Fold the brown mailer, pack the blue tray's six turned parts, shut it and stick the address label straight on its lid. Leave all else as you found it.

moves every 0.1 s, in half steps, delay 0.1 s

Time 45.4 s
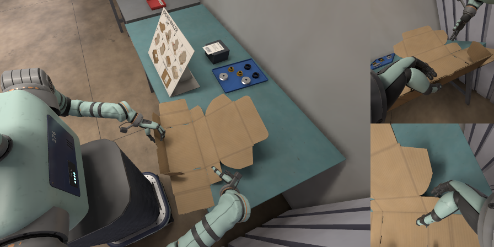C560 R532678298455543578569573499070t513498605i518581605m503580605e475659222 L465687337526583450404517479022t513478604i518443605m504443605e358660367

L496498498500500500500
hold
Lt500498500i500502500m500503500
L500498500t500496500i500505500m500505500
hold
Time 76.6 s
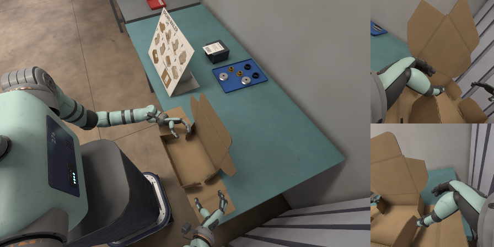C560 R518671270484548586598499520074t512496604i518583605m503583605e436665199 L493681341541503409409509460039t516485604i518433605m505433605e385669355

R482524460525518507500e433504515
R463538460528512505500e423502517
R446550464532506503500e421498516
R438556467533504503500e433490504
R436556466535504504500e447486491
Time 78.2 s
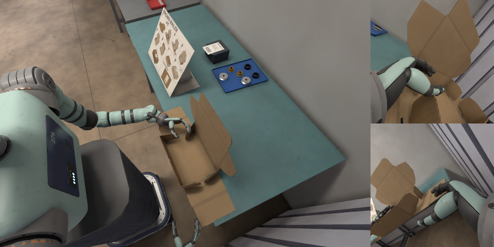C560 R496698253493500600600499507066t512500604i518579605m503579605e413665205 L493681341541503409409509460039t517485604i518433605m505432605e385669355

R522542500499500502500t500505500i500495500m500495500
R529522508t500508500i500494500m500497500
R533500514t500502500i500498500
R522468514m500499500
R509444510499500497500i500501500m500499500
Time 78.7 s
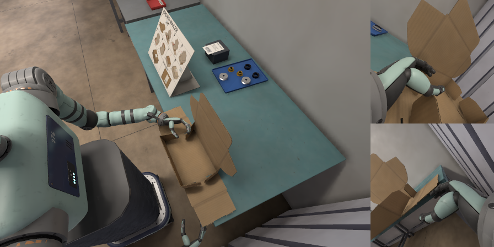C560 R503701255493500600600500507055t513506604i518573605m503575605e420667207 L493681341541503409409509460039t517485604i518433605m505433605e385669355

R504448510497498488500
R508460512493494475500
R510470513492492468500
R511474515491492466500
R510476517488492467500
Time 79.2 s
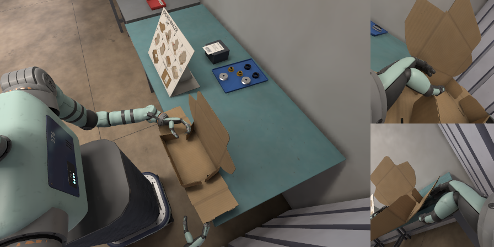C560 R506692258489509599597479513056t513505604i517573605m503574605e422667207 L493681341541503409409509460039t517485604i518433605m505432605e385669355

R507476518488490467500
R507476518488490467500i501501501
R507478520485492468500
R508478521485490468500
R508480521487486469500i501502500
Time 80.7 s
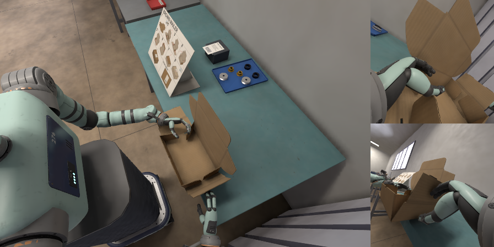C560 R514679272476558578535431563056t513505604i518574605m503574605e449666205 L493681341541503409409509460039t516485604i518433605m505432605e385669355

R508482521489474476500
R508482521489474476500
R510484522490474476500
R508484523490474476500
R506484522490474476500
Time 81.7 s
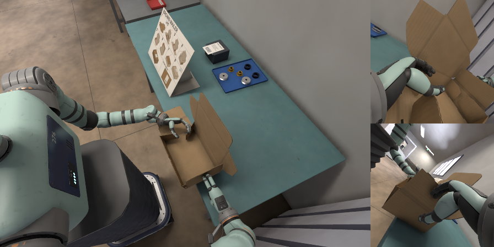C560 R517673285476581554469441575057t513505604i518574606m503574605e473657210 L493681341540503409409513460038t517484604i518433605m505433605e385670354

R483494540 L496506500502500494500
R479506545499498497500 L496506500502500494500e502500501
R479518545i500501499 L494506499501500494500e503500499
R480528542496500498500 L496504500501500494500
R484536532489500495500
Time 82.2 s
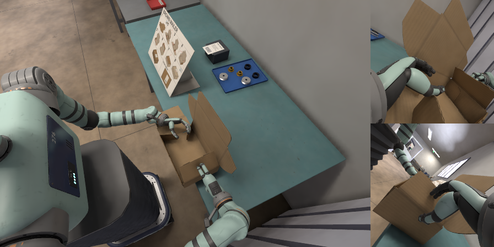C560 R512678296477583551466444576056t513505604i518574605m503574605e472660217 L493681341541504409410518460039t517485604i518433605m504432605e386669355

R490540524485500494500 L496504498
R494538515485500494500
R499530508489502495500i500499500m500500501
R498516504
R498504499497500497500
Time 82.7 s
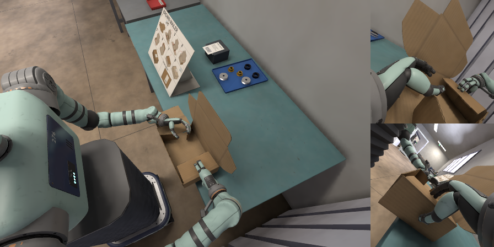C560 R511686298480588543465452580057t513505604i518574605m503575605e472661221 L493681341541504409410518460039t517484604i518433605m504432605e386669355

hold
Rm500498500
Rt500503500m500499500
R500502500493500497500t500505500m500500499
R500508500487500495500t500505500m500500499e502500505
R498508499485500494500t500505500m500501500e502500505
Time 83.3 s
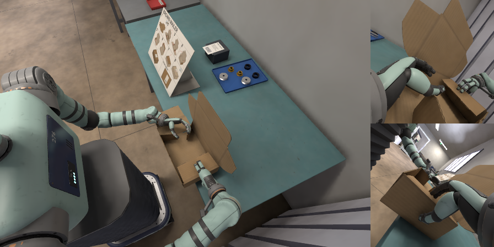C560 R512687298483591539463458583053t513509604i518574605m503575605e472660221 L493681341541504409410518460039t517484604i518433605m504432605e386669354

R499508497483500493500t500505500m500500501
R501510498483500493500
R501510498483500493500t500504500
R499508497483500493500t500503500
R499508497483500493500t500503500
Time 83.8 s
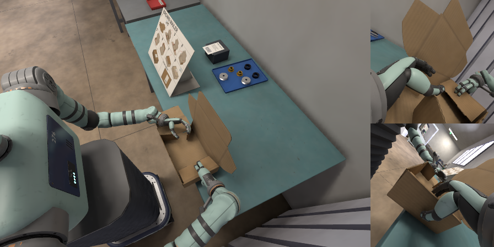C560 R512689297488596527461471587049t513514604i518575605m503576605e474659220 L493681341541504409410518460039t517484604i518433605m504432605e386669355

R499510497483500493500t500503500
R501508498484500491500t500503500m500500499
R502508496484500491500m500500499
R500506496485500494500t500503500m500499500
R501504494491500496500m500500501
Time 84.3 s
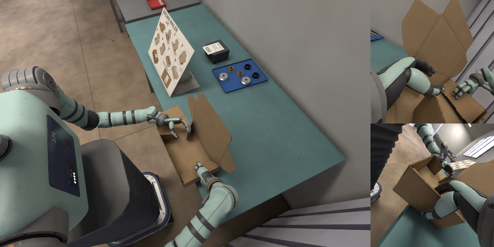C560 R513692296495599512459487590046t513517604i518575605m503576605e476658220 L493681341541504409410518460039t517484604i518433605m504432605e386669354

R502502494494500498500t500502500
R501500494t500502500
R501500494t500502500
R501500494498500499500t500502500
R501498494t500502500m500500499
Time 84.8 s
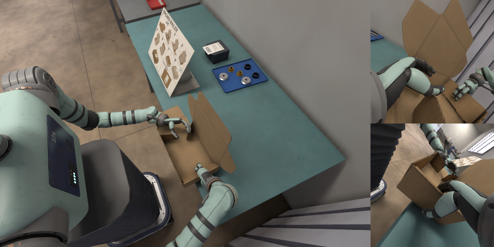C560 R513692294496600509459490591043t513520604i518576605m503577606e476658220 L493681341541504409410518460039t517484604i518433605m504432605e386669354

Rt499502500
Rt499502500
Rt500502500
Rt500503500
hold
Rt500502500
Rt500502500
R501498498504500502500
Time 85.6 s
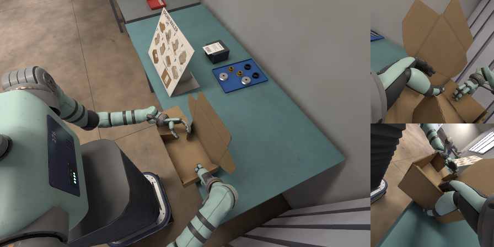C560 R513692294496600508459491591039t513525604i518576605m503578605e476658219 L493681341541504409410519460039t517484604i518433605m504432605e386669354

R500496496511500505500
R500496496518500508500t500501500i500498500
R500496496522500509500t500501500
R501494494524500510500t500499500
R501492494524500510500t500503499i499493501m500497501
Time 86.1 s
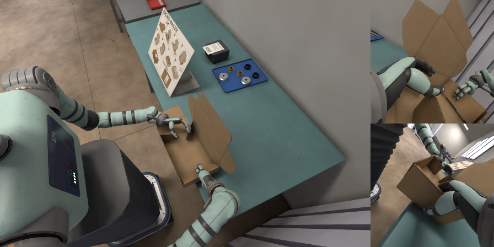C560 R513692294490597522460476588038t513527604i518577605m503578605e474659218 L493681341541504409410519460039t517484604i518433605m504432605e386669354

R501492494520502509500t501512495i499487500m500493500
R500496496511502505500t502522490i499480499m500490499
R499496497504500502500t503522490i500479498m500490499
Rt502517492i500481497m500492499
R500496500502500501500t502516493i500484497m500493499
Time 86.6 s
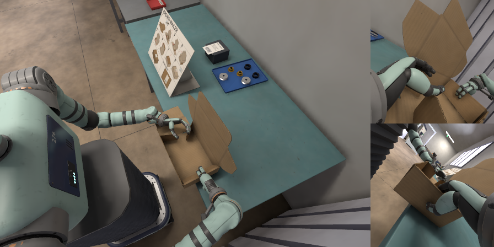C560 R513691293485593534462463585016t514538600i518566605m503568604e472660218 L493681341541504409410519461039t516485604i518433605m504433605e386669354

Ri499483497
Rt502516492i499483496m500494499
Rt502517492i499482496m500493499
Rt502518491
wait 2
R497496501
hold
R499496502
hold
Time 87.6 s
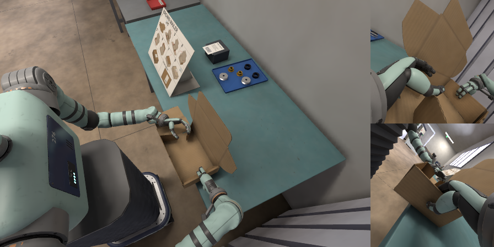C560 R513691293485593534463463585015t513539601i517565605m503567605e473660218 L493681341541504409410519460039t516485604i518433605m504433605e386669354

hold
R497494501489500495500e502500505
R497494503476500490500
R497496503472500488500
R497498503472500488500
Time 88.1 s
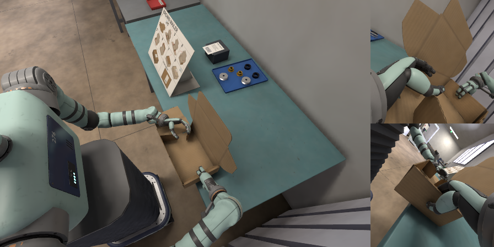C560 R513691293490597523461475589015t513538602i517565605m503566604e474659218 L493681341541504409410519460039t516485604i518433605m504433605e386669354

R498498504473500486500t503520490m500493499
R499502502473500486500
R497506501472500488500t503522488m500495499
R497510501472500488500
R500516500472500488500
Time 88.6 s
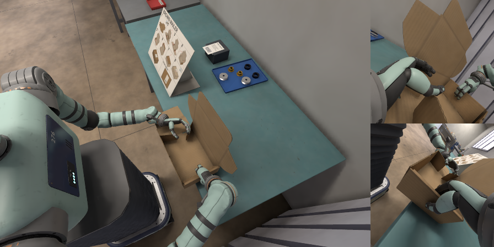C560 R513690294501600499460501591016t513536603i517564605m503565604e479656220 L493681341541503409410519461038t516484604i518433605m504433605e386669354

R501518498473500491500
R502518496481500494500i500483497m500493500
hold
hold
R501522494485500494500
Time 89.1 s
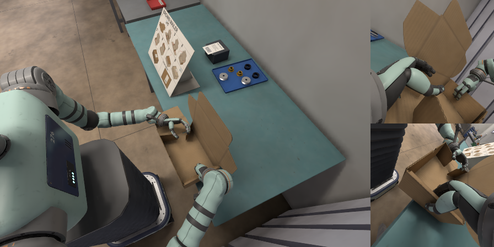C560 R513690294506599487460515590017t513535603i517563604m503566604e482654222 L492681341541503409410519461038t516484604i518433605m504433605e386669354

R500526496474500489500
R502526494472500490500
R503528493475500492500e502500520
R504528491483500495500 L501504498500500500500
hold
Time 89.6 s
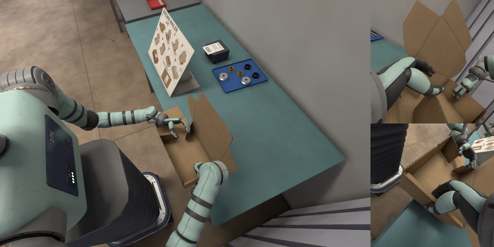C560 R513691295513595473461530587020t513531604i517563604m503566604e484653226 L492681341541503409410519461037t516483604i518433605m504433605e386669354

hold
R505530487505500504500t503525488i500486498m501494500
R505534487518500510500t502520491i500490499m501496500
R505538487523500512500t501516494i500493500m500498501
R505538489525502513500t501513495i500495500m500500501
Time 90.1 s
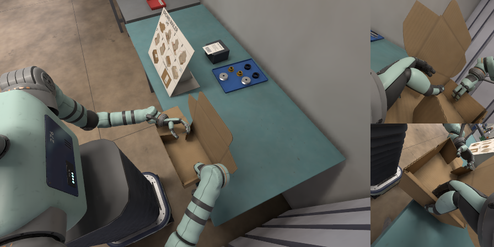C560 R513692295508598484460518590019t513532604i517562604m504565604e481655223 L492681341541504409410519461037t516483604i518433605m504433605e386669354

R506534492527502514500t501511496i500495500
R503530493527500514500t501510497i500495500m500499500 L500504500
R502528496525500513500t501508497m500499500
R501528498521500511500t501507498i500494500
R499530497i500494500
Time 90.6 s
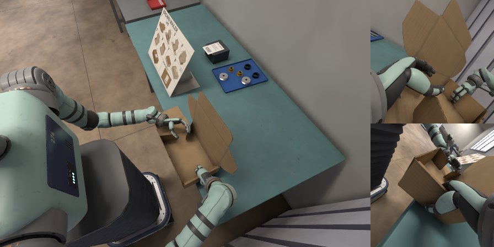C560 R513697295495599511460488591024t513532604i517567605m504568605e475658220 L493681341541504409410519461038t516484604i518433605m504433605e386669354

R499532497502500501500t501507498
R499538497m500498500
R499544497i500494500
R500548496
R506502501500500500500 L506502501
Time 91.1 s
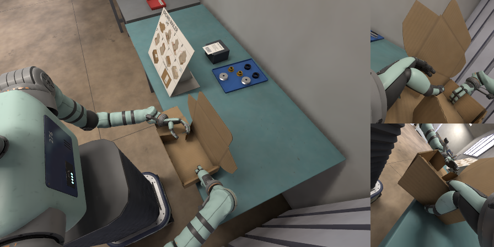C560 R513698295494599515460484590025t513530604i518567605m504568605e475658221 L492681341541504409410519461038t516484604i518433605m504433605e386669354

hold
hold
R498504499 L498500499
hold
Rt500507498
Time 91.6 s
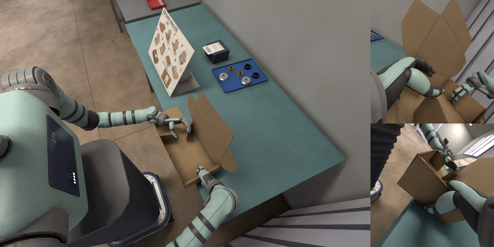C560 R514697295494599515460484590025t513530604i518567605m504569605e475658221 L493681341541504409410519460040t515486604i518433605m504433605e386669354

R498508499501500503500
R495516502505500504500i499495500
R494522504507500503500
R491530505507500503500
R490536504507500505500
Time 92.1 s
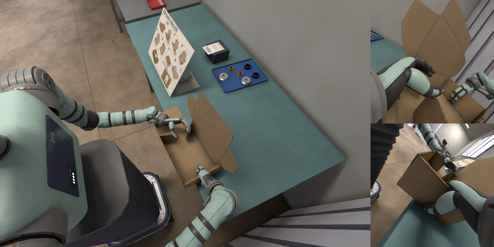C560 R513698296492598519461479590026t512527605i518565606m504567605e475659221 L493681341541504409410519460040t514486604i518433605m504433605e386669354

hold
hold
R492530503494498498500 L502502501500500500500
R491526505489498495500 L502502501501500498500
R491520507487498495500 L501502503502500496500
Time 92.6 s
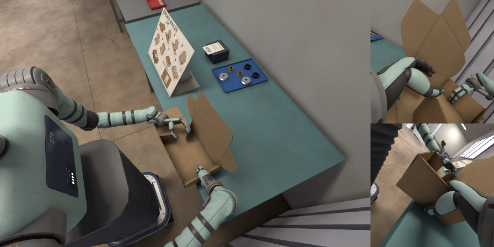C560 R513698296492598517461481590026t511527605i517565606m504567605e475658221 L493681341541504409410519460040t515486604i518433605m504433605e386669354

R491516507485498494500 L501502503502500496500
R492510508485498494500 L499502502502500496500
R493504506487498495500 L499502502502502496500
R496504505493500497500
R497504503
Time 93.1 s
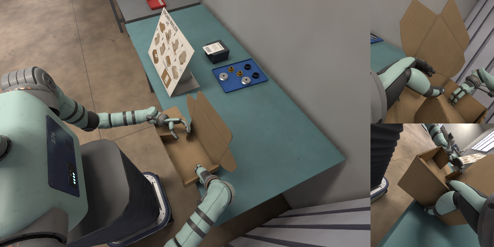C560 R513698296498600504459495591027t511527605i517565606m504567605e477658222 L493682341541504409411523461040t515486604i518433605m504433605e387670354

hold
hold
Rt502513496i500495499m500499500
R496504500502500501500t503522492i500489498m500495499
Rt505531486i500482496m500492498
R497502501504500502500t505531485i500481495m500491498
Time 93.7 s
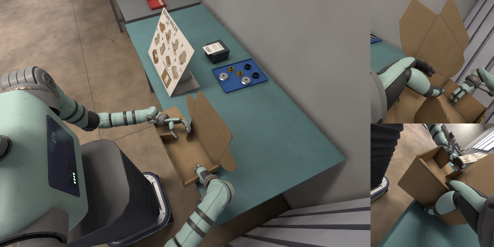C560 R513698296498600505459495591025t511528604i518565605m504566605e476658222 L493681341541504409411523461041t515487604i518433605m504433605e387670354

R497502501509500504500t505531486
R496500500513500505500i499483496
R496498498515500506500m500495499
R498498499517500507500i499486497
R499498497515500506500
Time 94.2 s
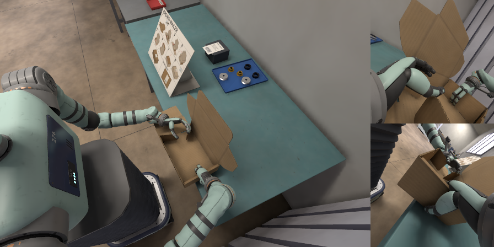C560 R512698297495599513460486590021t511528605i517560605m504562604e475658221 L493681341541504409411523461041t515487604i518433605m504433605e387670354

R499500497t505532485i500488497m500498499
L499502497
hold
R498500499t505529487i500490498m500499500
R497496501t504524490i500494498m500501500
R495492502t503521493i500496499m500502501
R493488506507500505500t502518494i500498500m500503501
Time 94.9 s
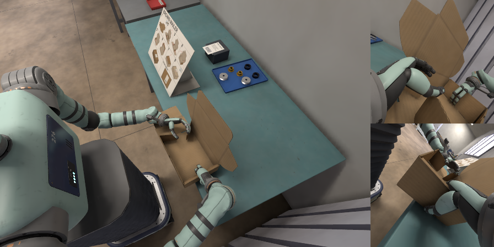C560 R512697297494599514460485590022t511527605i518560605m504563604e475659220 L493682341541504409411523461041t515487604i518433605m504433605e387670354

R492486508t502516495i500499500
R493498506t502515495i499500500 L496500498498500499500
R495512502t502514496 Lt498498500i500502500m500503500
R498516499t502513496m500501500 Lt499501500i500499500m499500500
R498522499t501512496i500500499
